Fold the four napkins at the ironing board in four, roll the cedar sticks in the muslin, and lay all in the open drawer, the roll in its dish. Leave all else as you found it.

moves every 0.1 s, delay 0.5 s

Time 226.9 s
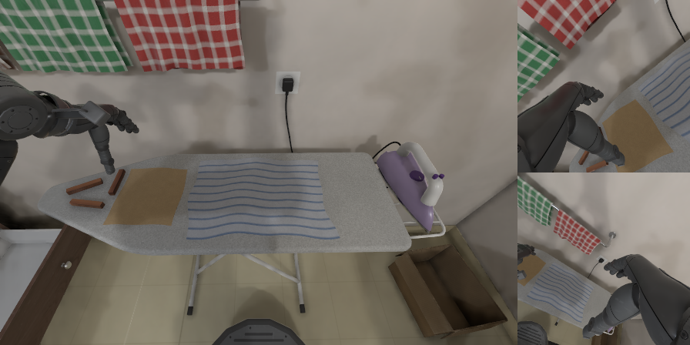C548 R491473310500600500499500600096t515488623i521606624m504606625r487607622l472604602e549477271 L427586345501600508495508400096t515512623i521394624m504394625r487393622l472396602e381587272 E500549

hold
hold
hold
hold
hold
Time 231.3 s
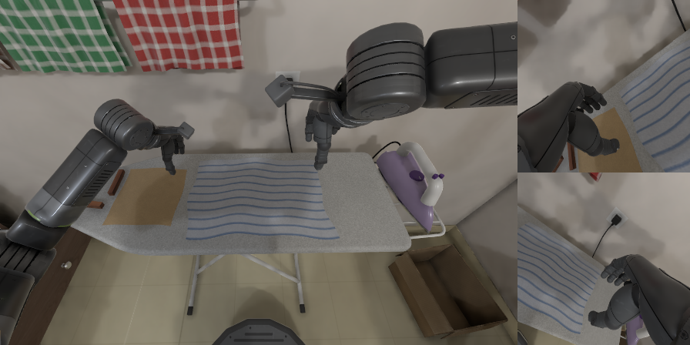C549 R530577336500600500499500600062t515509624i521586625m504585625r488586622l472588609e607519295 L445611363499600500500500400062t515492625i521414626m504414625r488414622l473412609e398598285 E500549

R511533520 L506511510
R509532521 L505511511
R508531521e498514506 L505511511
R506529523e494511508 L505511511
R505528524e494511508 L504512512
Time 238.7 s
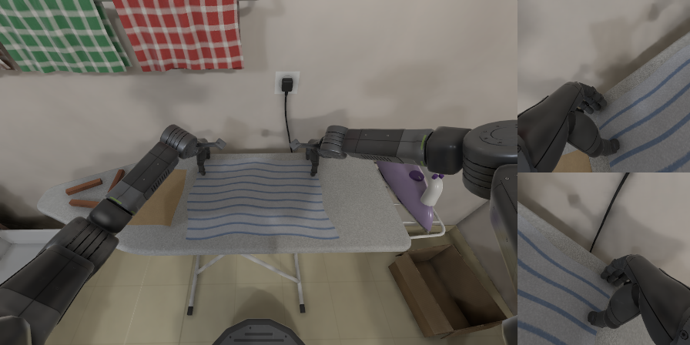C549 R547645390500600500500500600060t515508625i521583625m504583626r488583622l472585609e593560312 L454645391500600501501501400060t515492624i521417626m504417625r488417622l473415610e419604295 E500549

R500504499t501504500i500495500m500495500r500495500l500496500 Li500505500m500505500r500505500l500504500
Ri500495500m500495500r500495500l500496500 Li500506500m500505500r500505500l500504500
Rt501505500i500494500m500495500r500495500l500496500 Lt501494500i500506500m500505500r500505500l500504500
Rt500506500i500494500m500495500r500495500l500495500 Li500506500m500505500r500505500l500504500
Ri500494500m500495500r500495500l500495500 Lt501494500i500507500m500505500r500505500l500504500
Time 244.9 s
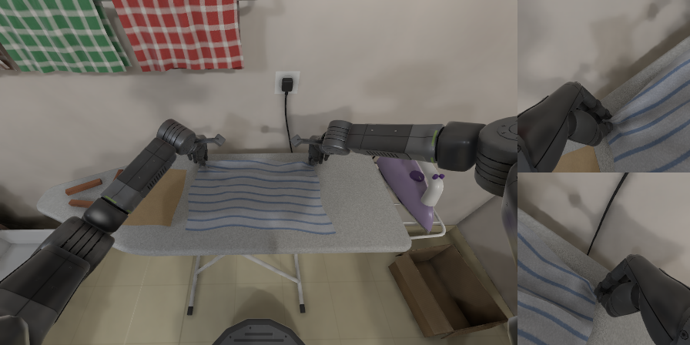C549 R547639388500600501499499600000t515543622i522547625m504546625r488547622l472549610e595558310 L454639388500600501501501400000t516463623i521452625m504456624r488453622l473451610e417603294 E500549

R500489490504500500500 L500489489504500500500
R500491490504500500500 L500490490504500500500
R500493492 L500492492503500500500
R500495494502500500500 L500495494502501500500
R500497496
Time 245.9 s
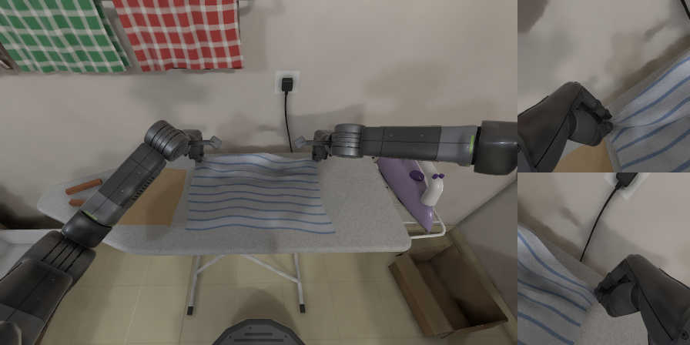C549 R547627381500599514500486599000t515543622i522547625m504546625r488547622l472549610e605552305 L454627381499599514500514401000t516463623i521452625m504456624r488453622l473451610e410605288 E500549

hold
hold
R500498497501500500500 L500498497501500500500
R500495495502500500500 L499495494502500500500
R500491492503500500500 L499491490504499500500
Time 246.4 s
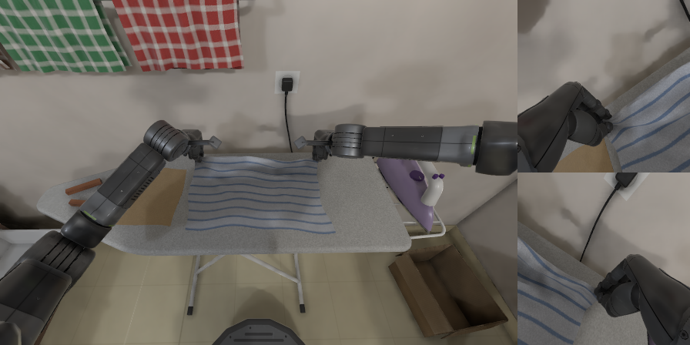C549 R547627381500599514500486599000t515543622i522547625m504546625r488547622l472549610e605552305 L454627381500599514500514401000t516463623i521452625m504456624r488453622l473451610e410605288 E500549

R500489489504500500500 L499488487504499500500
R501487486505500500500 L499487485505500500500
R502488484506500500500 L499487483505500499500
R501491483506500500500 L500490482506500499500
R501494482506500500500e509497492 L499493481506500500500
R501496481505500500500e510498491 L499496480506500500500
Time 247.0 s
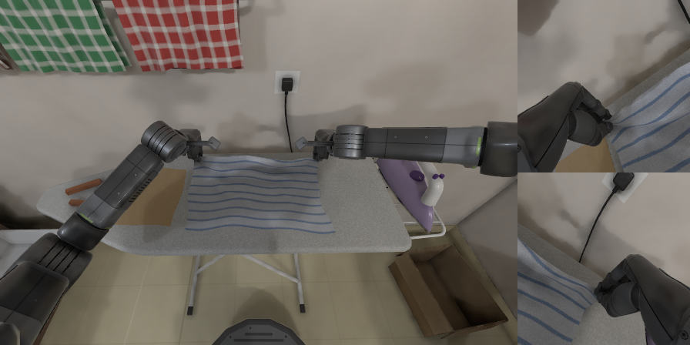C549 R547625379500599516500484599000t515543622i522547625m504546625r488547622l472549610e607552304 L454625380500599516500516401000t516463623i521452625m504456624r488453622l473451610e408605287 E500549

R501497479506500500500e511501490 L499497479506500500500e488501484
R501498478506500500500 L499498478506500500500
R501498477507500500500 L499498477506500500500
R502501477506500500500 L500502477506500500500
R501501478506500500500 L499502478506500500500
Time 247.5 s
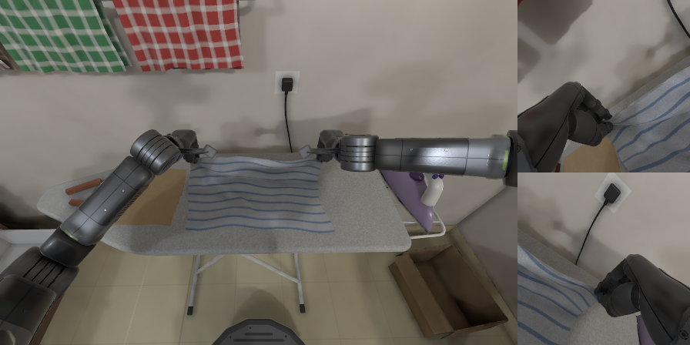C549 R548619373500597526500474597000t515543622i522547625m504546625r488547622l472549610e612551299 L453619372500597526501526403000t516463623i521452625m504456624r488453622l473451610e403607281 E500549

R501504479505500500500 L499504479505500500500
R501507479504500500500 L499506479504500500500
R501510479504500500500e505506494 L500509480504500500500
R501512480504500500500 L500512480504500500500
R501513481505500500500 L499514481505500500500
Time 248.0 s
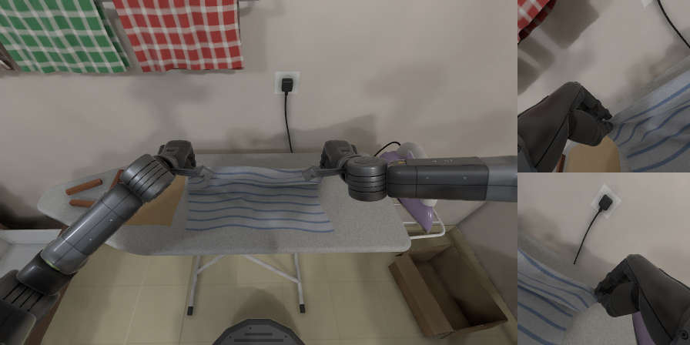C549 R549618362499593536500464593000t515543622i522547625m504546625r488547622l472549610e618555294 L453618362500593536501536407000t516463623i521452625m504456624r488453622l473451610e398609271 E500549

R501513482505500500500 L499514481505500500500
R501514482504500499500 L499514483504500500500
R501515484504500499500 L500514484504500500500
R501516485504500500500 L499516485504500500500e495499480
R501516486504500500500 L499516485504500500500e496499480
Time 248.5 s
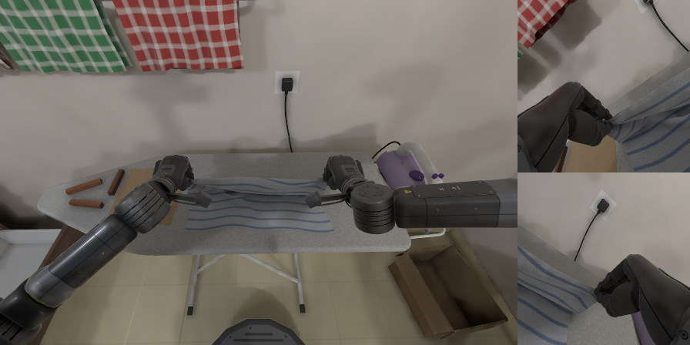C549 R549621353499590543500457590000t515543622i522547625m504546625r488547622l472549610e620559291 L453620352500590543501543410000t516463623i521452625m504456624r488453622l473451610e395612260 E500549

R501516487503500500500 L499516487503500500500
R500516489503500500500 L500516489503500500500
R501513492502500500500 L500513492
R501510494502500500500e499503500 L499510494502500500500
R501506497 L499506497
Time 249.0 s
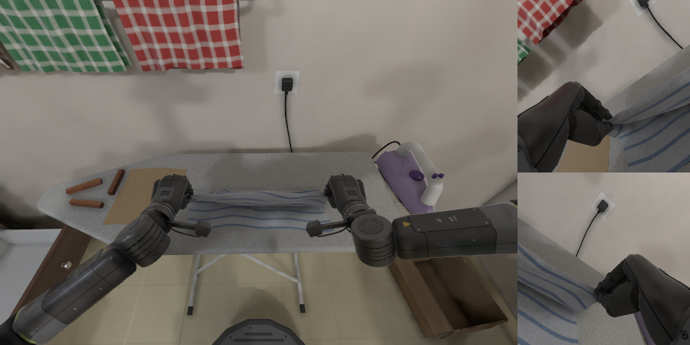C548 R550627345500586550500450586000t515543622i522547625m504546625r488547622l472549610e621566289 L453627344500586550501550414000t516463623i521451625m504456624r488453622l473451610e393613248 E500549

hold
hold
hold
hold
hold
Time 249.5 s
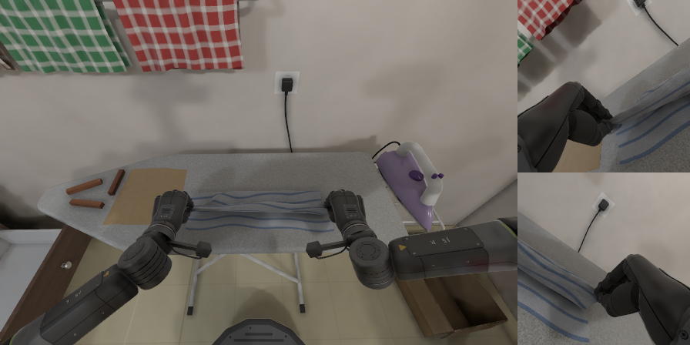C548 R550634340500584554500446584000t515543622i522547625m504546625r488547622l472549610e620572288 L453633339500584554501554416000t516463623i521451625m504456624r488453622l473451610e393614240 E500549

hold
R500501501 L499501501
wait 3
R500498502 L500499502
R500495505 L500495505
R500491508 L500491508501500500500
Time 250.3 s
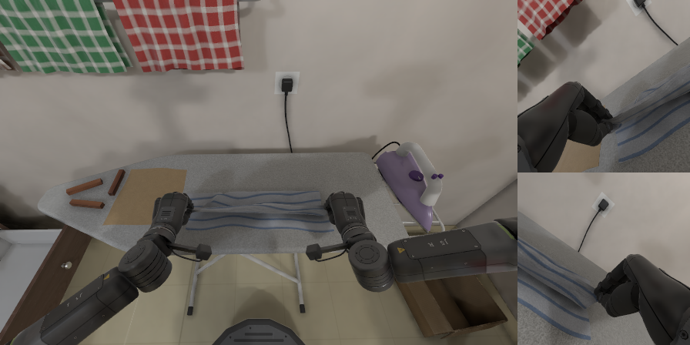C548 R550634340500584555500445584000t515543622i522547625m504546625r488547622l472549610e620572288 L452634339500584555501555416000t516463623i521451625m504456624r488453622l473451610e393614240 E500549

R500488510501500500500 L500488511
R500485512 L500485513
R500484513501500500500 L500484514501501500500
R499483514 L499484515
R499484514501500500500e501487503 L499485517502500500500
R499485515501500500500e500487504 L499485517
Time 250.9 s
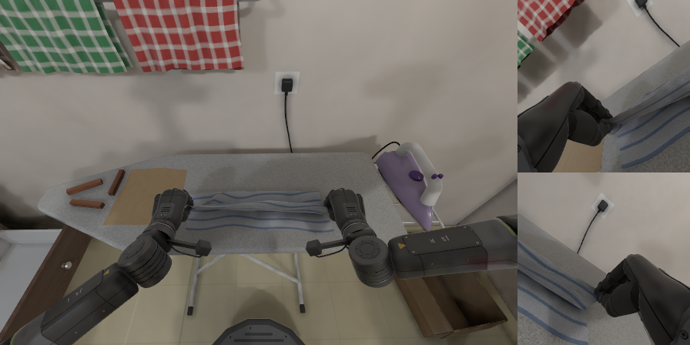C548 R550632341500584555500445584000t515543622i522547625m504546625r488547622l472549610e620571288 L452632341500583555501555417000t516463623i521451625m504456624r488453622l473451610e393614242 E500549

R500486515502500500500e500489503 L500486517501500500500
R500485515e501488502 L500485517
R500485515 L500485517
R500484516 L500485518
R500486516 L500486518
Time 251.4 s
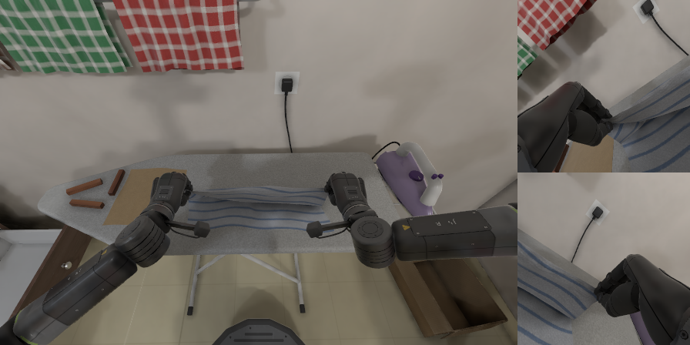C548 R550624348499583556500444583000t515543622i522547625m504546625r488547622l472549610e621566289 L452624348500583556500556417000t516463623i521451625m504456624r488453622l473451610e393614249 E500549

R500488517 L500488519
R500492517 L500492519e502494519
R500498518 L500499519
R500504518 L499503519
R500509517 L500509518
